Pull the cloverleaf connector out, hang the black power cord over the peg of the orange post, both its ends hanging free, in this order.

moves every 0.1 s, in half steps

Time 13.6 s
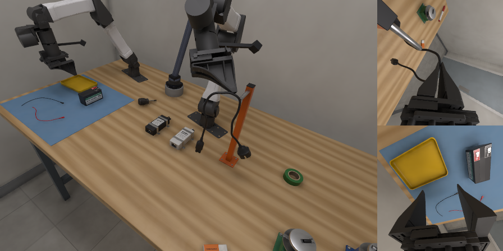C539 R369619484501600500569499427075 L533560360519558421491421440005

hold
hold
hold
hold
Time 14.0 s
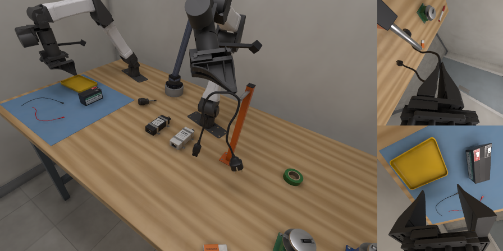C539 R369619484501600500569499427075 L533560360519558421491421440005

hold
hold
hold
hold
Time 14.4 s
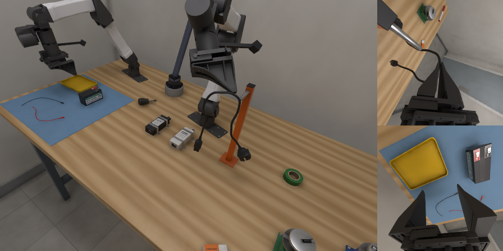C539 R369619484501600500569499427075 L533560360519558421491421440005

hold
hold
hold
hold
